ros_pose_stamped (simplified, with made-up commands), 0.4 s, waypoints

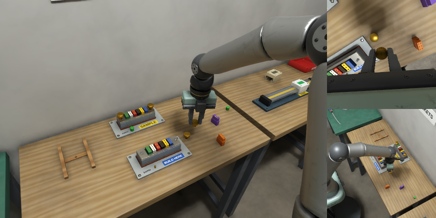R 520 -97 106, 0 -1 -100, -44 -90 1, 25. Camera 83 303 632, 66 -40 -64, -49 -87 3
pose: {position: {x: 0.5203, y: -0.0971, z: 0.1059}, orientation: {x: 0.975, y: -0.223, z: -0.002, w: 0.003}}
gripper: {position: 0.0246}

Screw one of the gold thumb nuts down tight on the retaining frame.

pose: {position: {x: 0.5152, y: -0.0181, z: 0.0991}, orientation: {x: 0.999, y: -0.053, z: 0.000, w: 0.005}}
gripper: {position: 0.0000}
